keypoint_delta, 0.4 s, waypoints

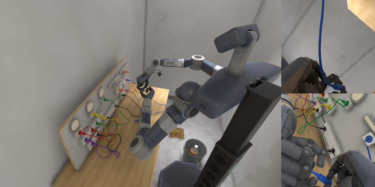R 28 687 984, -2 100 5, -87 0 -49, 2, tips 18 34 106, 19 57 108, 7 45 63, -10 43 56, -22 42 51. L 45 662 960, -50 -20 85, -86 0 -51, 11, tips 17 -29 106, 17 -65 108, 6 -43 74, -10 -40 66, -21 -39 59. Base. Camera 878, 1 59 80, 100 -2 0

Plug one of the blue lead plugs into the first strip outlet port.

R500500500496500498504500502t501504499i501495497m500500500r500500500l501500501 L500499500496502498504501502t500501500i500501500m500500500r500500500l500500499 B500500500
